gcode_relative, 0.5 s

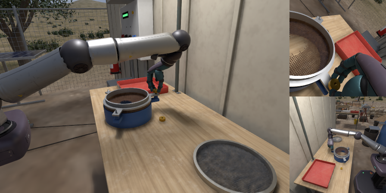R 664 -121 907, 0 -1 -100, -13 99 -1, 18, tips 14 29 124, 24 62 125, 6 61 125, -10 43 56, -22 41 51. Base. Camera 243 -675 1162, 50 77 -39, 83 -56 -4

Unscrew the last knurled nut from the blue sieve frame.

G91 G1 X3.8 Y-6.4 Z14.7 A0.0 B0.0 C-6.2 S2.9
M100 (thumb) 0.3 -0.2 -0.1
